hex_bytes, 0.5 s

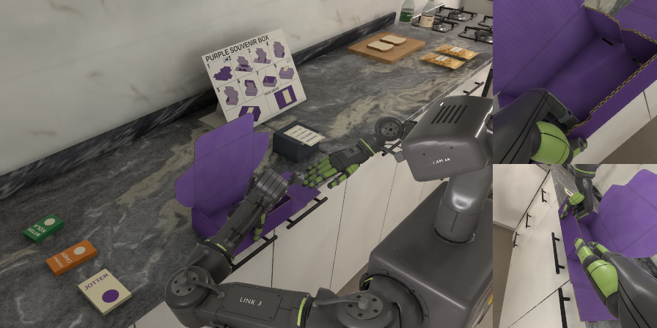R 255 798 1027, -22 98 -5, -92 -22 -32, 28, tips 55 104 74, 27 143 97, 4 150 106, -17 142 101, -39 121 88. L 16 822 867, 8 99 -12, 61 -14 -78, 0, tips 16 -37 124, 22 -50 125, 4 -49 125, -12 -46 121, -28 -49 109. Base. Camera 1759, 0 57 82, 100 0 0

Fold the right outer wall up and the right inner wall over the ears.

79A7018017C4809905B5980080080080080080080080080080080080080B7DD821800800800800800800FFF800800800800800800800800800800800800800800800800800800
